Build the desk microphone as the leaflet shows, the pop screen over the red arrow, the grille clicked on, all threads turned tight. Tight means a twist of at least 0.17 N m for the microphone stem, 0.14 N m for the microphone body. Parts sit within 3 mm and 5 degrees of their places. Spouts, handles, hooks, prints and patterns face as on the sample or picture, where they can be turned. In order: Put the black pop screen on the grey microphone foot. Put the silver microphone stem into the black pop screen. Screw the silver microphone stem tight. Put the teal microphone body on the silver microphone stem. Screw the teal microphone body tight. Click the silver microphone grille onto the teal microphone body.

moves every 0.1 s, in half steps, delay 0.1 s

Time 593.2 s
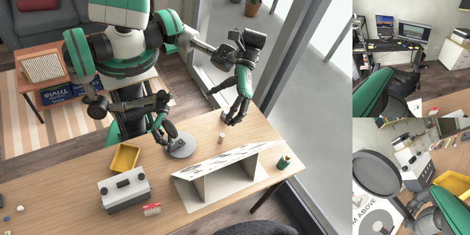C554 R506755405554544428420500440007t516534624i524555626m506556625r490543556l478542550e419756453 L543654375437573473461500592096t515512623i521394624m504394625r487393622l472396602e563684467

R500512500
R500512500
R500498500
R503494503
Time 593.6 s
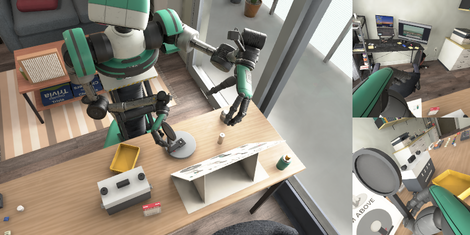C554 R505756404554543428420500440007t517535624i524557626m506556625r490543556l478542550e418756453 L543654375437573473461500592096t515512623i521394624m504394625r487393622l472396602e563684467

R503496503t501517494i497487496
hold
hold
hold
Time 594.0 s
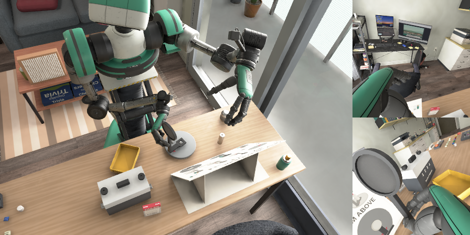C554 R506756405554544428420500440007t516534624i523556627m506556625r490543556l478542550e418756453 L543654375437572473461500592096t515512623i521394624m504394625r487393622l472396602e563684467

R499494503497502503500
R500488506491502506500
R500486506490502506500
R498488505491502506500t501518494m500493497
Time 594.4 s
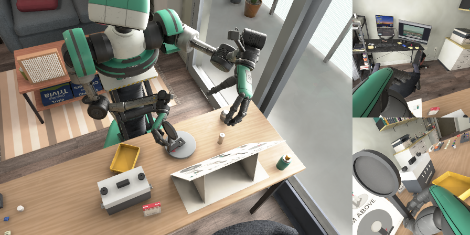C554 R506755405553543427420497440007t516534624i523556627m506556625r490543556l478542550e419756453 L543654375437573473461500592096t515512623i521394624m504394625r487393622l472396602e563684467

hold
hold
R500498500
hold
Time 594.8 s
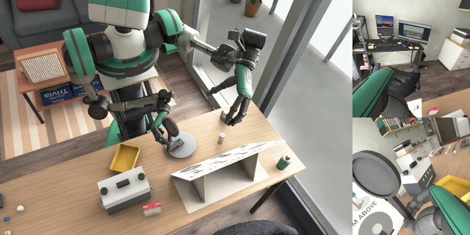C554 R505753406551541425419493441007t515534624i523555626m507556625r490543556l478542550e420756452 L543654375437573473461500592096t515512623i521394624m504394625r487393622l472396602e563684467

hold
R504500498
R507502497
R509504496
R507506497
R504508498
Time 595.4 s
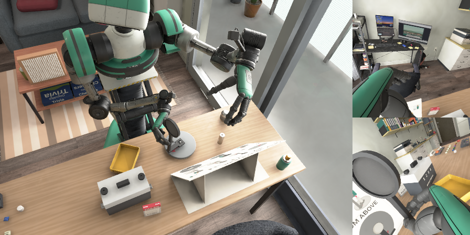C554 R506754405551541425419493441007t515534624i523555626m507556625r490543556l478542550e421755452 L543654375437573473461500592096t515512623i521394624m504394625r487393622l472396602e563684467

R500512500
R498512501
R498512501
R501510502
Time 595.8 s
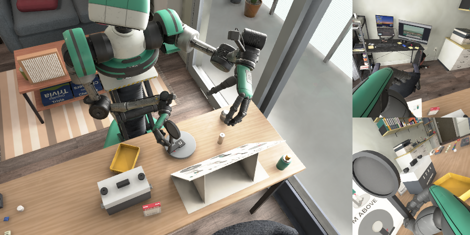C554 R507756405551541425419493441007t515534624i523556627m507556625r490543556l478542550e421755453 L543654375437573473461500592096t515512623i521394624m504394625r487393622l472396602e563684467

R500498500
R503496501
hold
hold
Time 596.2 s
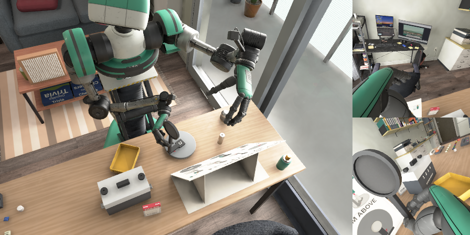C554 R507756405551541425419493441007t516535624i523556627m507557626r490543556l478542550e420755453 L543654375437573473461500592096t515512623i521394624m504394625r487393622l472396602e563684467

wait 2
Rt501515495i499489496m499493497
Rt501506498i499495498m500497498
Rt500499500i499500500m500501500
Rt500499500i499501500
Rt500498500i499502500m500501500
Rt500498500i500502500m500502500
Rt500496500i499504500m500505500
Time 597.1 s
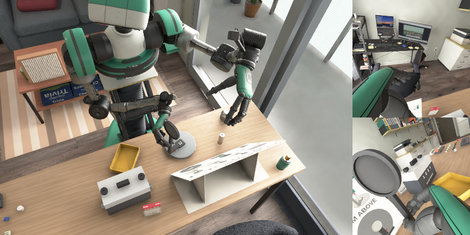C554 R507756405551541425419493441011t516533624i523559627m507559626r490543556l478542550e421755453 L543654375437573473461500592096t515512623i521394624m504394625r487393622l472396602e563684467

Rt500491500i500511499m500510499r500499502l500499501
Rt500494500i500508499m500507500r500498506l501498505
Ri501505499m500504500r500499504l501497505
Rt499500500r500499506l501499506
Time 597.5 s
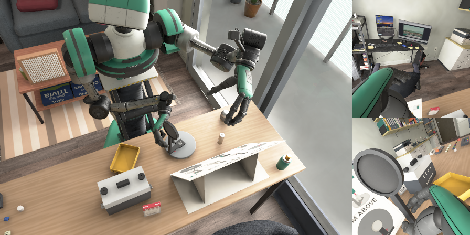C554 R507756405551541425419493441027t516526625i523568626m507567625r490542558l478541552e421755453 L543654375437573473461500592096t515512623i521394624m504394625r487393622l472396602e563684467

Rr500499505
Rr500499505l500500503
Rr500500502l500500502
Ri500499500r500500501
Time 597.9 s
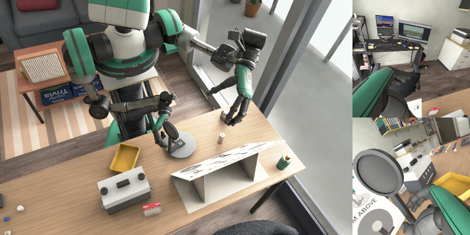C554 R507756405551541425419493441028t515526625i524568626m507568626r490540565l479539558e421755453 L543654375437573473461500592096t515512623i521394624m504394625r487393622l472396602e563684467

hold
hold
hold
hold
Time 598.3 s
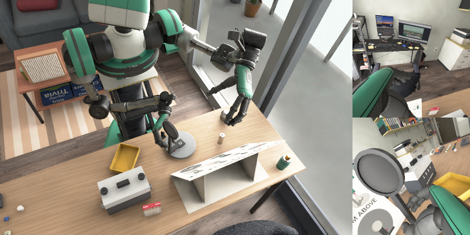C554 R507756405551541425419493441028t515526625i524568626m507568626r490540566l479539559e421755453 L543654375437573473461500592096t515512623i521394624m504394625r487393622l472396602e563684467

hold
hold
R487490522
R473482539e476510538
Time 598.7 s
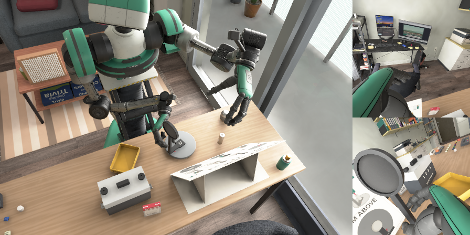C554 R507756405551541425419493441028t515526625i524567626m507568626r490540566l479539559e421755453 L543654375437573473461500592096t515512623i521394624m504394625r487393622l472396602e563684467

R460480535e466512540
R453482511501498502500
R437478478503496503500
R422472452505496502500
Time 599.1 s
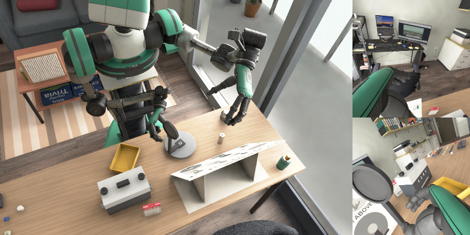C554 R500753411552542425420493441028t515526625i524567626m507568626r490540566l479539559e414757458 L543654376437572473461500592096t515512623i521394624m504394625r487393622l472396602e563684467

R416466432505496502500
R422460424506496504500e435494488
R429456416506494504500e447492487
R435452414506494504500e458490476
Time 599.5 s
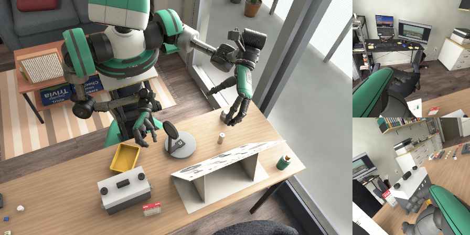C554 R484746398553546429422494438028t515526625i524567626m507568626r490540566l479539559e400757454 L543654375437573473461500592096t515512623i521394624m504394625r487393622l472396602e563684467

R440450410506496504500e467488462
R445448408508496503500e478484455
R450444408508496503500e484482450
R451442410506494504500
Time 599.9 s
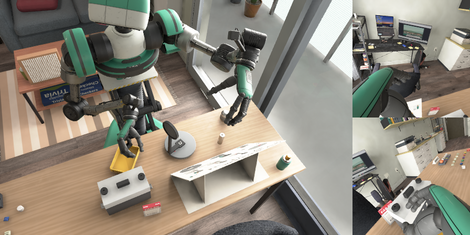C554 R472737380555551434425495434028t515526625i524567626m507568626r490540566l479539559e392754447 L543654375437573473461500592096t515512623i521394624m504394625r487393622l472396602e563684467

R452440409506494504500
R452438409506496504500
R453436411507496506500
R452434414507496506500e503466434
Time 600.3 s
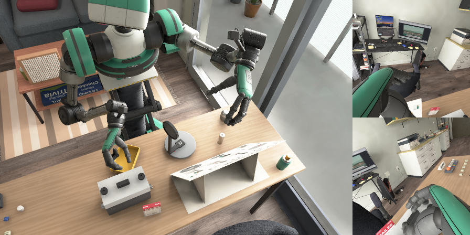C554 R463725361556556439428496431028t515526625i524567626m507568626r490540566l479539559e391750437 L543654375437573473461500592096t515512623i521394624m504394625r487393622l472396602e563684467

R451432416508496503500e501460433
R450430419508496503500
R449428422506494504500
R446426425506494504500
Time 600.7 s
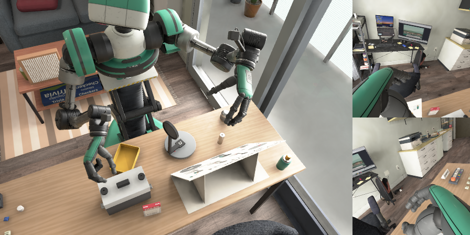C554 R453712343556561444431498428028t515526625i524567626m507568626r490540566l479539559e393743423 L543654375437573473461500592096t515512623i521394624m504394625r487393622l472396602e563684467

R444426430506496504500e489440440
R445428438506496504500e482436445
R452440450e485448458
R462456466502498499500
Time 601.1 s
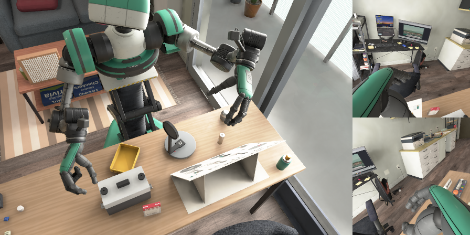C554 R442697329556566450434499425028t515526625i524567626m507568626r490540566l479539559e391731411 L543654375437573473461500592096t515512623i521394624m504394625r487393622l472396602e563684467

R478476483
hold
hold
hold
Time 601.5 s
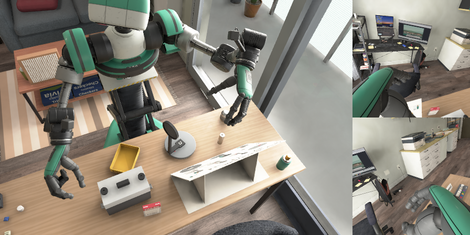C554 R437691324557566451435501424028t515526625i524567626m507568626r490540566l479539559e391726408 L543654375437573473461500592096t515512623i521394624m504394625r487393622l472396602e563684467

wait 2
R502502499
hold
R500500500
hold
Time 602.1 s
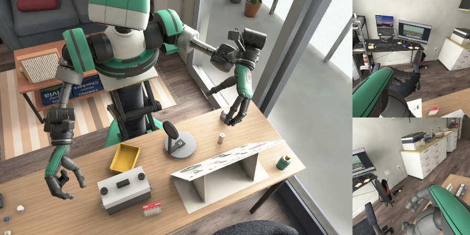C554 R438692324557566451434500425028t515526625i524567626m507568626r490540566l479539559e391726408 L543654375437573473461500592096t515512623i521394624m504394625r487393622l472396602e563684467

hold
R498494501 L499494503
R499482503e517490504 L499482503e492488497
R499466503e528478510 L500466504e485474495
R499452503498500501500e531464513 L498450505497500499500e482458499
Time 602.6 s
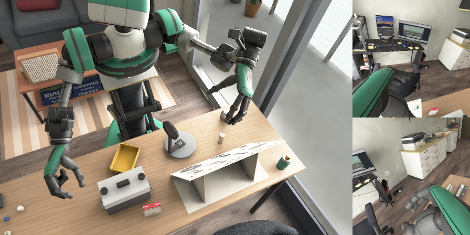C554 R437689324557566451435500424028t515526625i524567626m507568626r490540566l479539559e392726408 L543651375437572473461500592096t515512623i521394624m504394625r487393622l472396602e563683466

R497446503e531458511 L498444505e482450499
R499444503e529454508 L498446501e480448497
R500450500e523454508 L500452500e482450499
R501458497e517456510 L501458497e486454502
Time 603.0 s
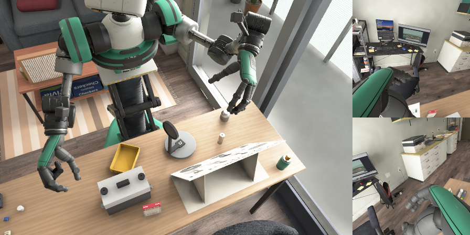C554 R437678325557566451435500424028t515526625i524567626m507568626r490540566l479539559e398717410 L542640376437573472461501592096t515512623i521394624m504394625r487393622l472396602e559673466

R499456498e517456510 L502456499e486452502
R500456500e517456510 L500456500e487452501
R501460502e515458511 L500458500e488456503
R503460501e515458511 L499460498e487456501
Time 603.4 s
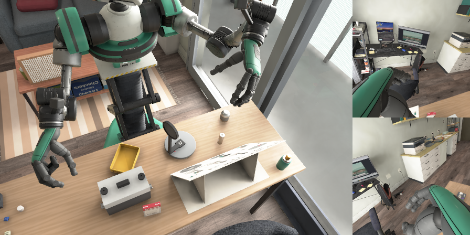C554 R437669324557566451435500424028t515526625i524567626m507568626r490540566l479539559e402708412 L542631376437573472461501592096t515512623i521394624m504394625r487393622l472396602e556663466

R500460500e515456511 L501460497e487456501
R499460498e520456511 L501460497501500502500e487454501
R499462498e522458513 L502462499e489458500
R502468499e523462514 L502470499e489464500
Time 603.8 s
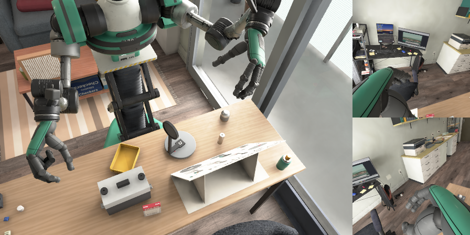C554 R437661324557566451435500424028t515526625i524567626m507568626r490540566l479539559e405699414 L543623376436572473461500592096t515512623i521394624m504394625r487393622l472396602e553654466

R500482500e522476513 L500482500e490480497
R500498500e518492508 L499496498e492494497
hold
R499498498500502500500
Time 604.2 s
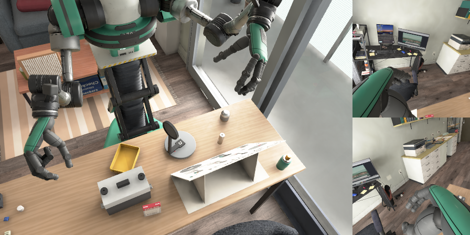C554 R437658324557566451435500424028t515526625i524567626m507568626r490540566l479539559e409694417 L543620376437572473461500592096t515512623i521394624m504394625r487393622l472396602e552650466

hold
L501496502
B500501499
B499507495
